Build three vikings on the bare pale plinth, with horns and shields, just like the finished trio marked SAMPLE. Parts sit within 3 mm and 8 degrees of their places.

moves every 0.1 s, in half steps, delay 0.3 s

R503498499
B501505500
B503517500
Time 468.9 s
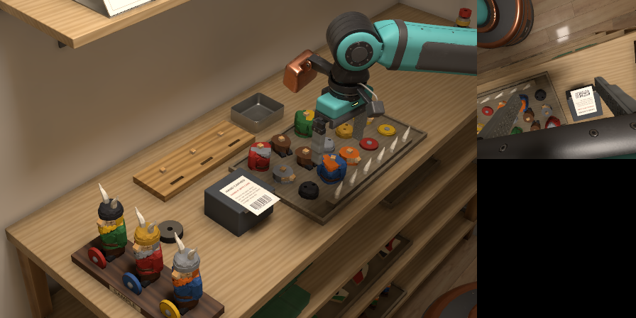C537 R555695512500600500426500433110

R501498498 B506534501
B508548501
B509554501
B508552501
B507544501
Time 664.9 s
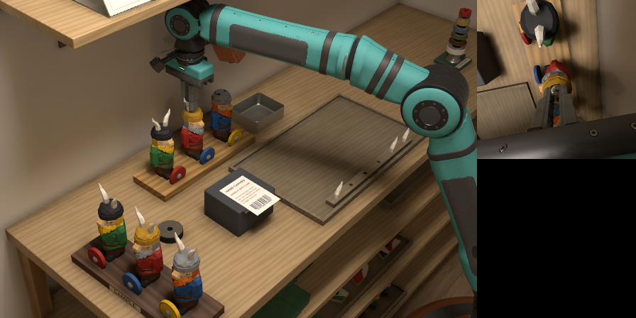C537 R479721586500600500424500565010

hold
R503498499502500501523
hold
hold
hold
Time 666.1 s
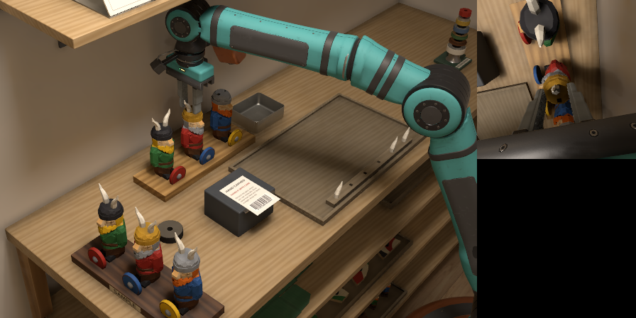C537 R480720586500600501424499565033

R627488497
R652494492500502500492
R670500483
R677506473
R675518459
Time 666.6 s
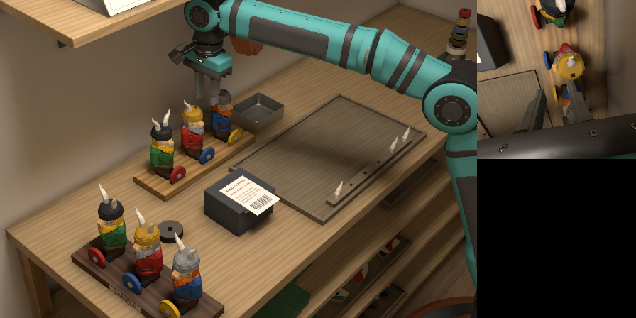C537 R495716586500600501424499565033

R670532443498500499500
R663552426
R657568411
R649582396501502498500
R640590387
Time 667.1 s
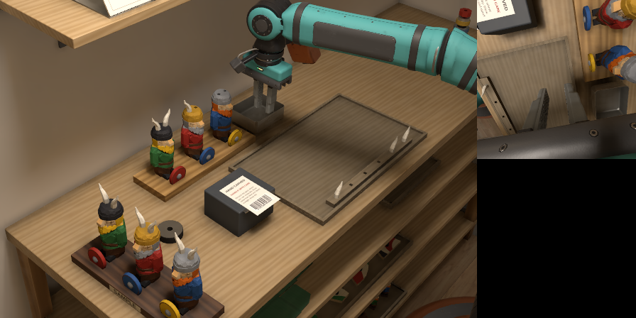C537 R530719579499600500425499566025

R623586390
R604576400
R578558421
R557542439498500499500
R534524463
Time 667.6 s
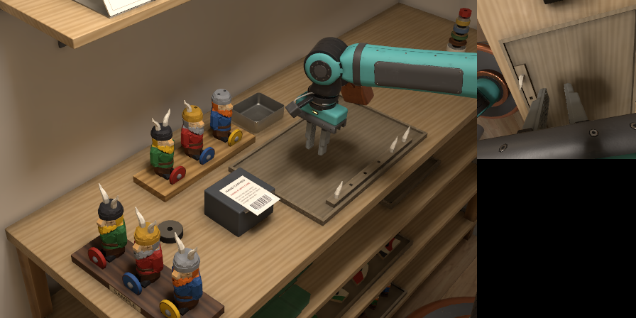C537 R558736558500600501426499567025

hold
hold
hold
hold
hold
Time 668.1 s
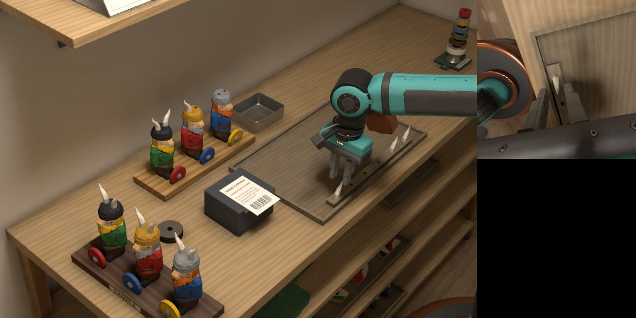C537 R567744548500600500426500567025

hold
R501498498
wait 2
R500508500
R500520500
R500534500
R500540500
R501542498
R501538498
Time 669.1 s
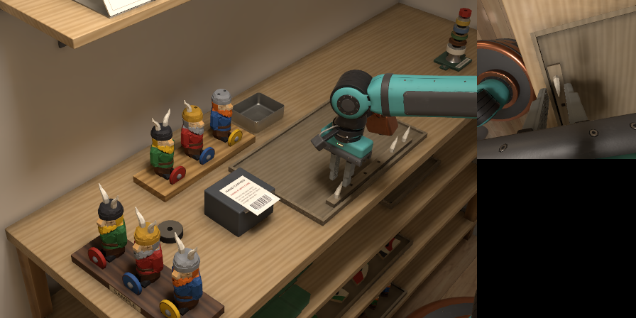C537 R567745548500600500426500567025

R501530498
R503522499
R503514499
hold
R501504498
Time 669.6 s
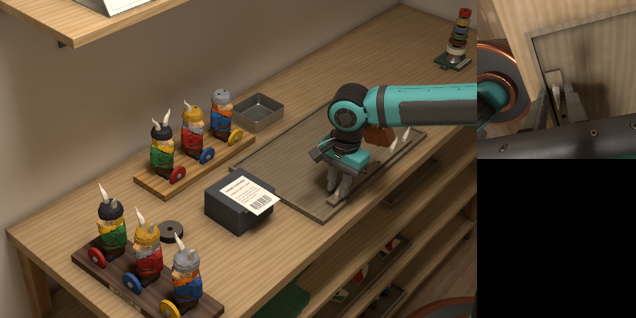C537 R567753548500600500426500567025

hold
R500500500500500500475
hold
hold
hold
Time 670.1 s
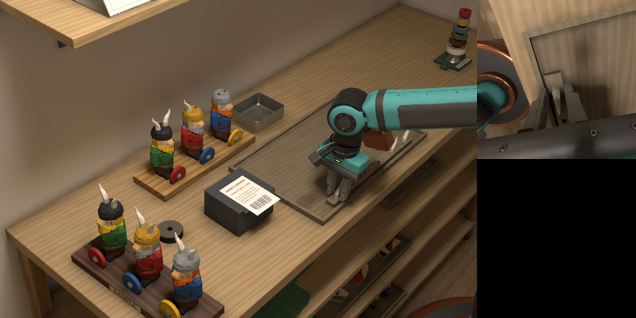C537 R567755548500600500426500567025

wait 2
R503488499
R503478499
R499468502
R491458504
R470438514
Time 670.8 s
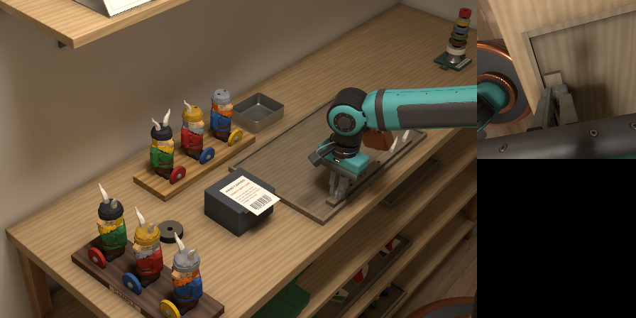C537 R567754548500600500426500567010

R450418524
R417396541
R389386556500498500500
R363378567
R347378577
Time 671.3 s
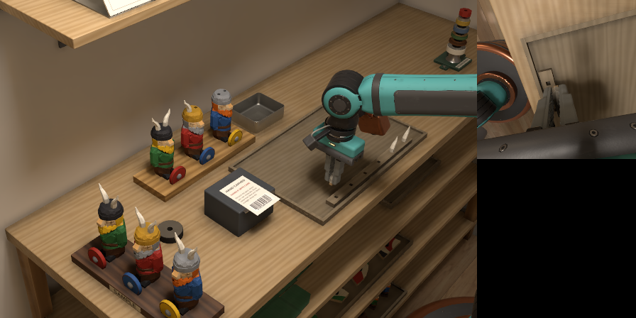C537 R560741552500600500426500567010

R338386582
R334402584
R332426583
R332450583
R335474583500498500500
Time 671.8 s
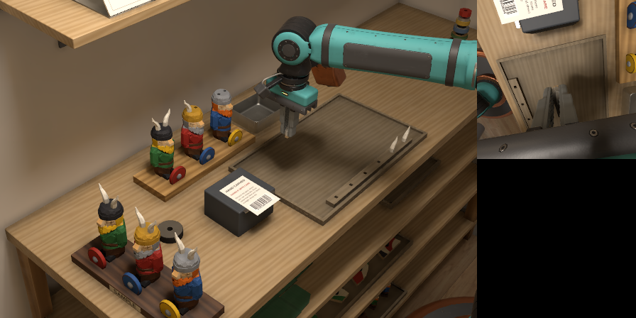C537 R530718567501600500425501566010

R340490583
R357504575
R376514563
R409520548
R436522533501500503500
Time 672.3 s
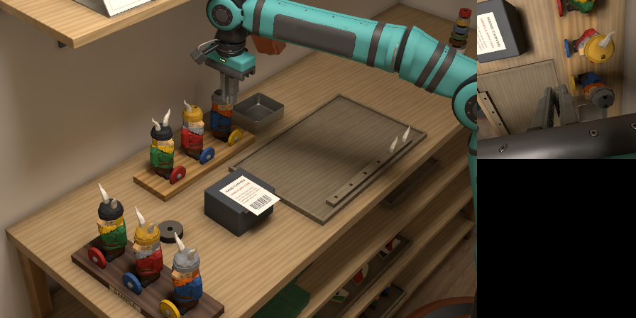C537 R496712583502600500424501565010

R466516519
hold
hold
hold
R500504500
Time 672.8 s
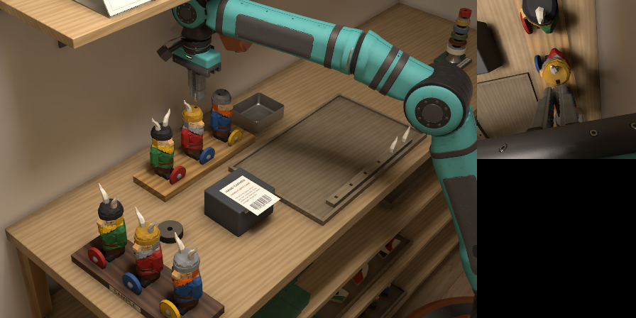C537 R483716590501600500424501565010

R500510500
R502516501
R502518501
R504516502
R503512499
R503510499
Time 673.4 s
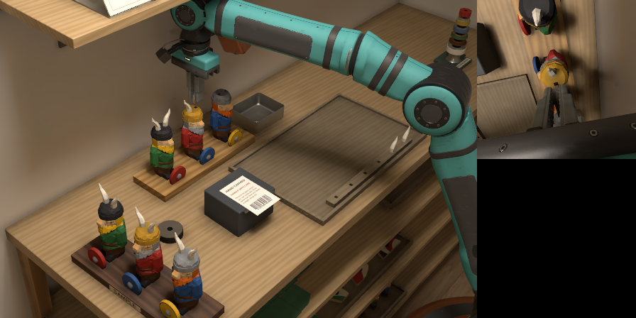C537 R483718590501600500424500565010

R503506499
hold
hold
hold
hold
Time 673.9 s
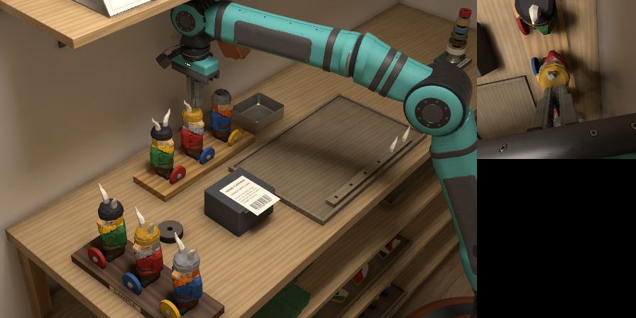C537 R483721590501600500424500565010

hold
R504498500
hold
hold
R504496500
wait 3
R502500501
R502504501
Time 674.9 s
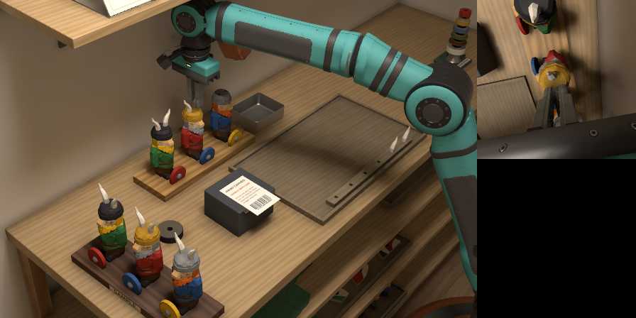C537 R483721590501600500424500565010

R503506499
R503506499
hold
R503500499500500500523
hold
hold
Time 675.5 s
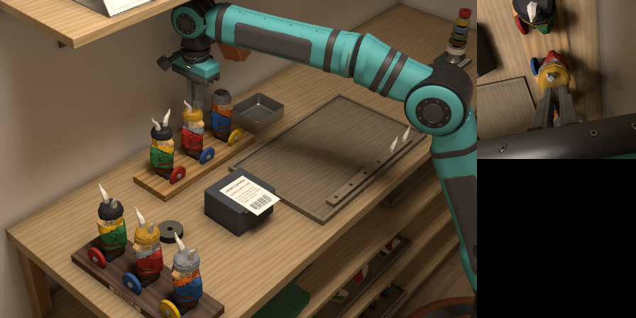C537 R483722590501600500424500565010

hold
R505494503
R517486515
R533476532
R556472553
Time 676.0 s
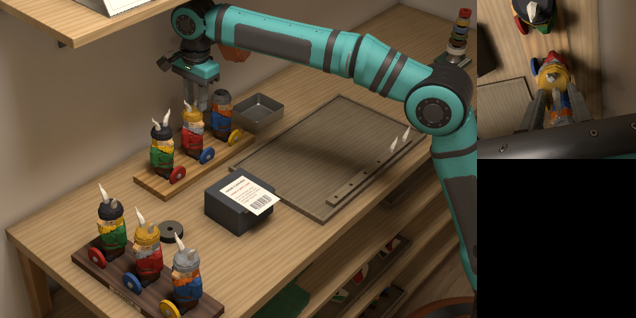C537 R483723590501600500424500565033

R575474569
R599484579
R619492580
R646494567
R663496546
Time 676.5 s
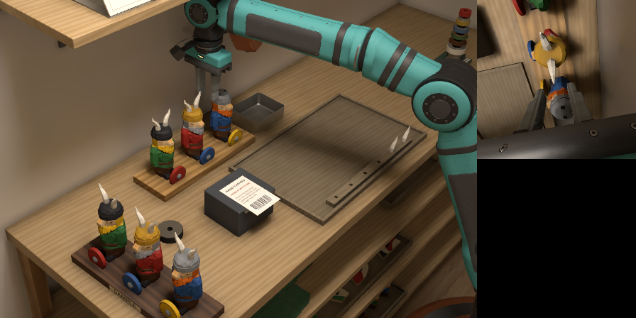C537 R493719600501600500424500565033

R675496517
R679496492502502501492
R681496470
R681496457
R680498450
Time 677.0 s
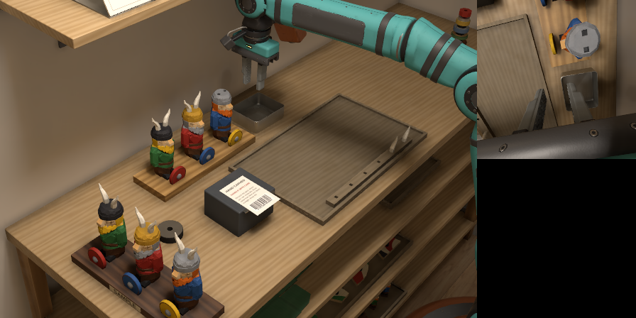C537 R525719609500600500424500565025

R681500448
R681508452
R680520459
R676538466
R670556474
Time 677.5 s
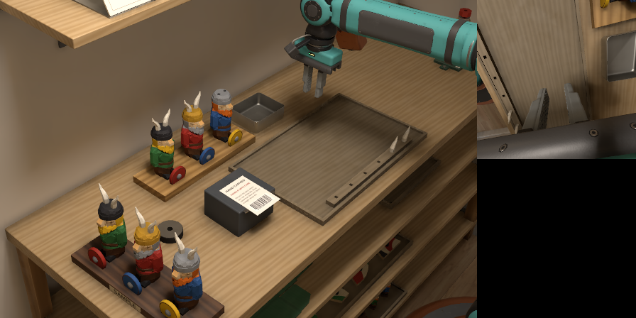C537 R561719600499600500425499566025

R657574483501502498500
R638586489
R613586494
R590576499
R565560499
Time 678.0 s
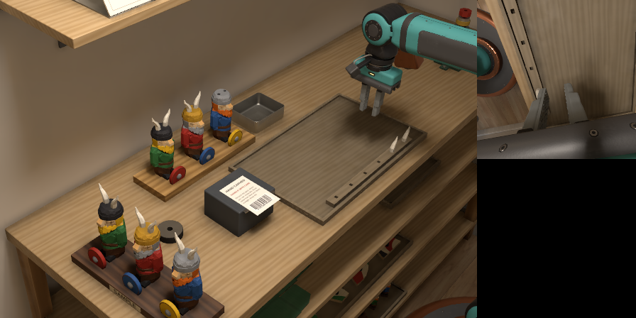C537 R595731595499600500425499566025

R545544500
R525526499
hold
hold
R503498499
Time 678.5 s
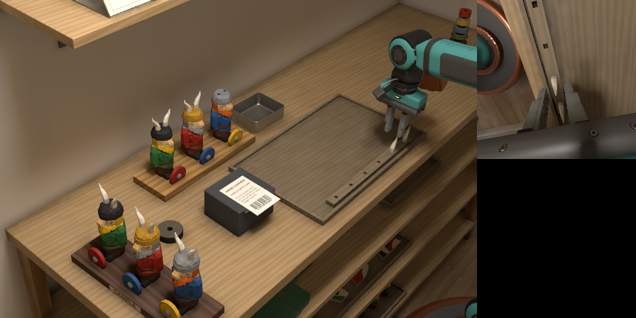C537 R608743595500600500425499567025

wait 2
R501508498
R501518498
R501532498
R501540498
R501542498
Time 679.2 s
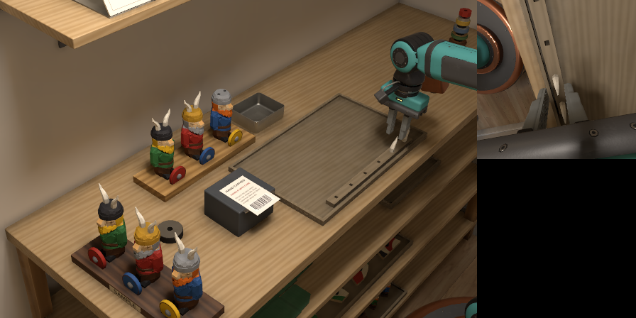C537 R609745595500600501425500567025

R501538498
R501530498
R501520498
R501514498
R501508498
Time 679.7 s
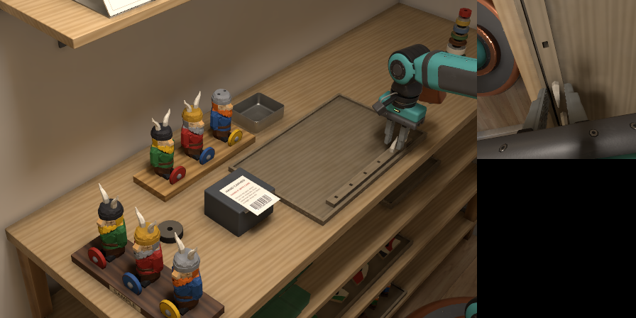C537 R609753595500600500425500567025

hold
hold
R501498498500500500475
hold
hold
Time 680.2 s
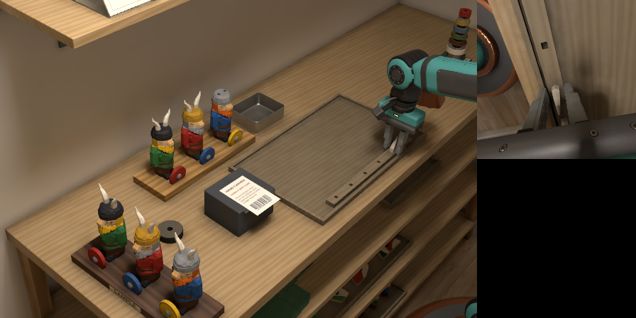C537 R609755595500600501425500567025

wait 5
R498500499
hold
hold
hold
R501490498
R499482497
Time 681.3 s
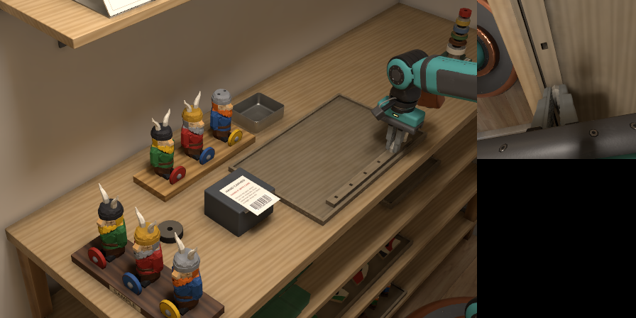C537 R608755595500600500425500567010

R496468498499496502500
R492458498500492500500
R479438501500484500500
R468418502500474500500
R446398504500462500500
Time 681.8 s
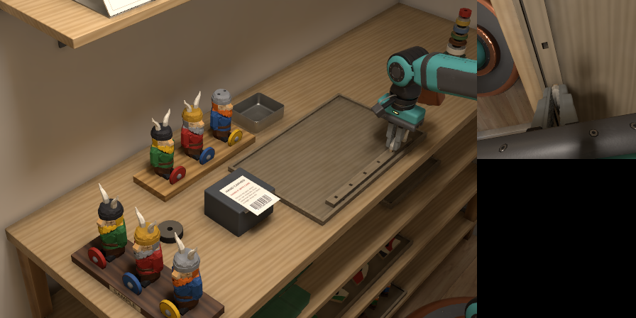C537 R608751595500600500424500565010

R430384505500450500500
R410376506500436500500
R394376507499424502500
R377386509499410502500
R362402511499400502500
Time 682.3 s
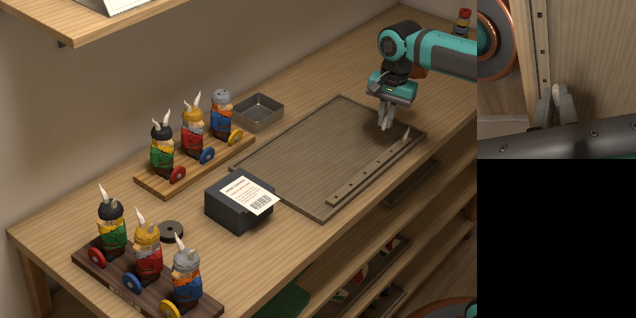C537 R597732596501600501409500542010

R355426512499388502500
R351450510499376502500
R351472510499368502500
R351488510499364502500
R352496513499364502500
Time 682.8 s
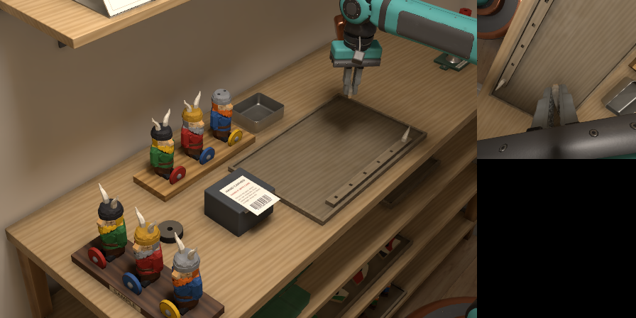C537 R570713598500600500404500473010

R352500513499364502500
R352500513499364502500
R352500513499366502500
R352500513499376502500
R353500511499386502500
